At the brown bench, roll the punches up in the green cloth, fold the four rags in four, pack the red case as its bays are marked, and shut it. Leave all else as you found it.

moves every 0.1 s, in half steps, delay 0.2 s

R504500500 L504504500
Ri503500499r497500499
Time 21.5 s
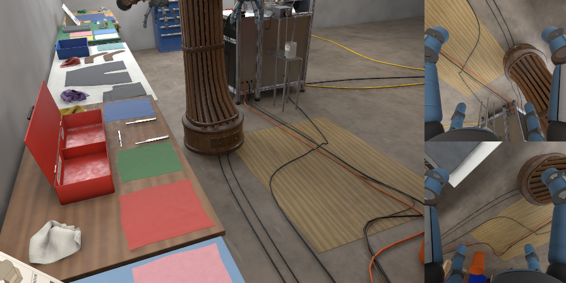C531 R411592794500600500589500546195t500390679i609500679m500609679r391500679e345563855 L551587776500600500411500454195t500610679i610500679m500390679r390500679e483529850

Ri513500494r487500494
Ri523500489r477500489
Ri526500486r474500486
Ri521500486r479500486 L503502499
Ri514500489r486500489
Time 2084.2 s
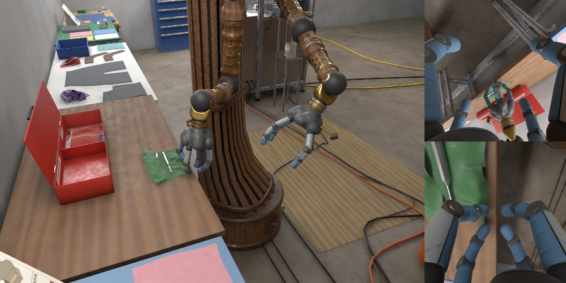C531 R475681510483598494590513458038t500471679i529500679m500529678r471500679e515633613 L558651490443581485529502404159t500589679i590500679m500410679r410500679e594571603

R517500506501500496500t500498500i502500500m500502500r498500500
R505492510501500498500t500494500i506500500m500507500r494500500
R487482517499500502500t500498500i502500500m500502500r498500500
R478474519498500506500t500495500i506500500m500506500r494500500
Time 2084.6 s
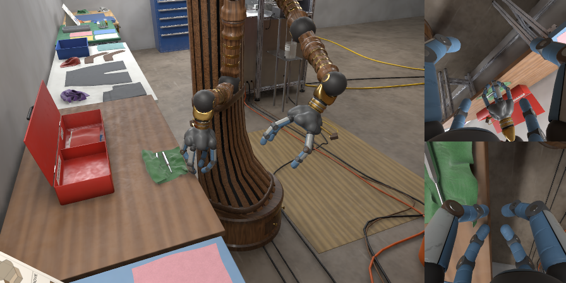C531 R479682510486599495590511458039t500471679i529500679m500529678r471500679e515633613 L558651490443581485529502404159t500589679i590500679m500410679r410500679e594570603

R476474519497500507500t500498500i502500500m500502500r498500500
R477474517497500507500t500493500i507500500m500507500r492500500
R476474519498500506500t500498500i502500500m500502500r498500500
R476474519498500506500t500494500i506500500m500506500r493500500
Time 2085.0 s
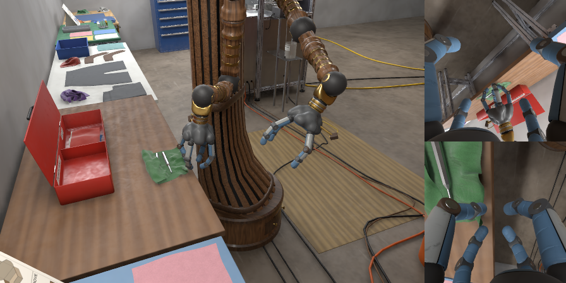C531 R475677514483598494590513458050t500465679i535500679m500535678r466500679e515632616 L558651490443581485529502404159t500589679i590500679m500410679r410500679e594571603

R476476519497500507500t500490500i510500500m500510500r490500500
R484484513t500485500i515500500m500515500r485500500
Rt500488500i514500500m500514500r487500500
R497498501t500493500
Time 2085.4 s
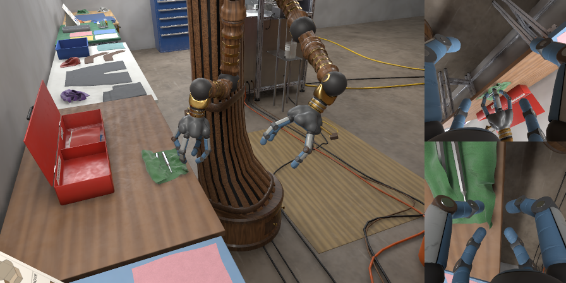C531 R470672517478597492589517458064t500458679i541500679m500541678r458500679e515631619 L558651490443581485529502404159t500589679i590500679m500410679r410500679e594570603

Ri504500500
R499498502
hold
R488500508t500505500i496500500m500496500r505500500
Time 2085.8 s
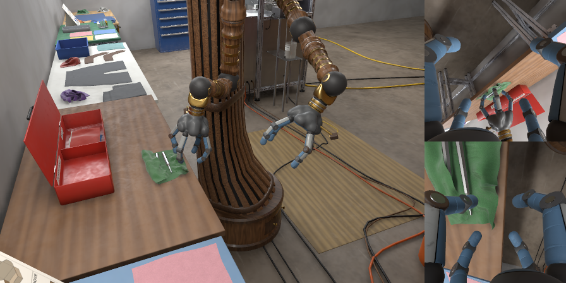C531 R469671517477597492589517458089t500446679i554500679m500555678r446500679e515631619 L558651490443581485529502404159t500589679i590500679m500410679r410500679e594570603

R457504523499500504500e506498507
R432506532496500505500t500505500i495500500m500492500r505500500
R424506538496500505500t500505500i496500500m500496500r505500500
R424508538498500506500t500505500i492500500m500493500r509500500
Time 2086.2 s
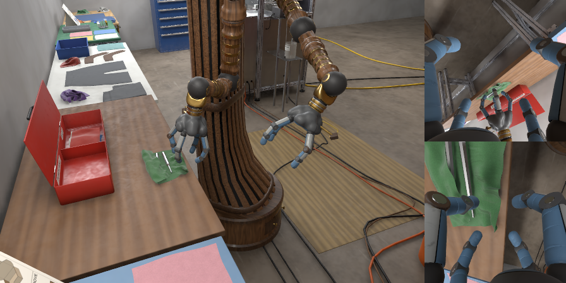C531 R465671519476597492589518458083t500449679i552500679m500552678r449500679e515631620 L558651490443581485529502404159t500589679i590500679m500410679r410500679e594570603

R424508538497502507500t500505500i490500500m500496500r505500500
R437510532t500505500i495500500m500496500r505500500
R463514518499500504500t500505500i496500500m500496500r504500500
R487520506i498500500m500496500
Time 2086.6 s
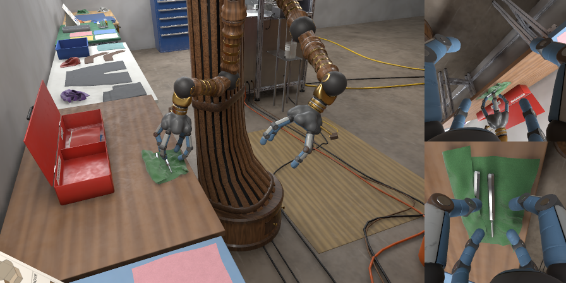C531 R449673527472596490588521457070t500455679i544500679m500545678r456500679e515630624 L558651490443581485529502404159t500589679i590500679m500410679r410500679e594570603

R496522500t500501500i499500500m501500500r501500500
R496518500t500504498i494500498m500496498r506500498
R492510499t500501500i499500500m500498500r501500500
R490502498m500498501
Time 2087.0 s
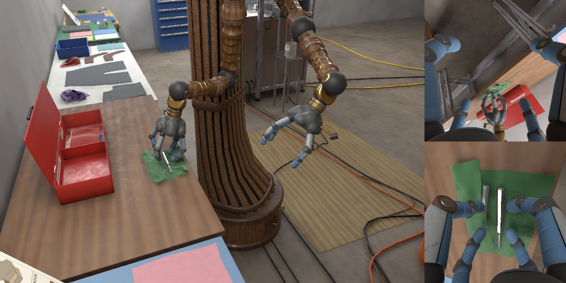C531 R444678529471595489588522457062t500460679i541500679m500542678r460500679e515630625 L558651490443581485529502404159t500589679i590500679m500410679r410500679e594570603

R490498498t500498501r498500501
R490498498
R488498498
R488498498
